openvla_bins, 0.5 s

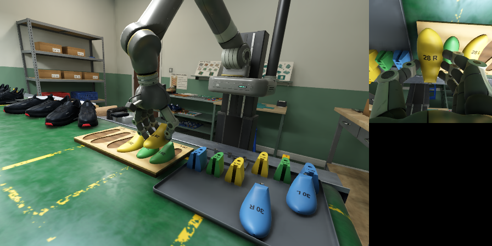R -87 32 593, 10 86 50, -85 -19 49, 49, tips 0 -37 175, 30 35 178, 0 35 178, -30 31 178. Base. Camera 317, 7 -96 -26

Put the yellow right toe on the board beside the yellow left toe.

54 108 188 128 128 128 57 128 128 128 128 128 128 128 128 128 128 128 128 128 128 128
